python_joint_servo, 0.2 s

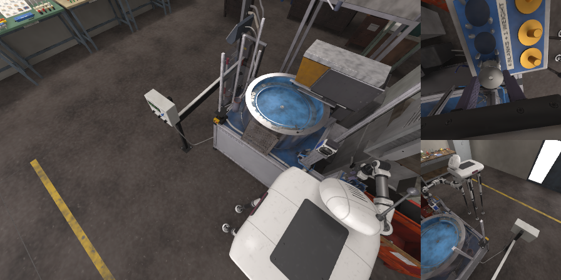R joints 74 98 -86 96 -82 94 -71, 716 -233 91, -1 -1 -100, -100 -5 1, 44. Torso joints 659. Base. Camera -214 325 1235, 34 33 -88, 68 -73 -1
arm.servo_j([1.295, 1.711, -1.494, 1.668, -1.427, 1.640, -1.238])
arm.gripper.move(0.044)
torso.move(0.659)
base.move(0.000, 0.000, 0.000)

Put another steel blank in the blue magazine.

arm.servo_j([1.298, 1.687, -1.520, 1.680, -1.453, 1.615, -1.233])
arm.gripper.move(0.034)
